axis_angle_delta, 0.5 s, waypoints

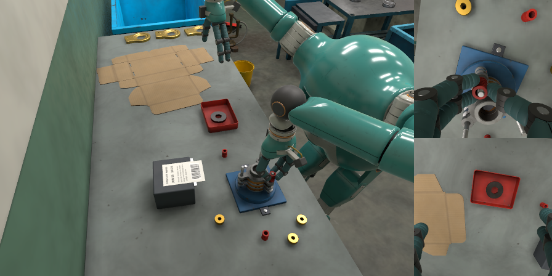R 400 -259 272, 0 0 -100, 0 100 0, 126, tips 0 -75 146, 12 74 147, -12 74 147. L 430 159 110, 1 1 -100, 100 5 1, 8, tips 0 12 145, 12 -12 146, -12 -13 146. Base. Camera 778 530 715, -29 -66 -70, -91 42 -1

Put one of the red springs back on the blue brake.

right position: 0.0 0.0 0.0
left position: 0.0 0.0 -0.7; rotation: -0.82 0.16 0.55 0.1; gripper: 0.0; thumb: 0.0 -0.3 -0.1; index: 0.0 0.2 -0.1; middle: 0.0 0.3 -0.1
base: 0.0 0.0 0.0
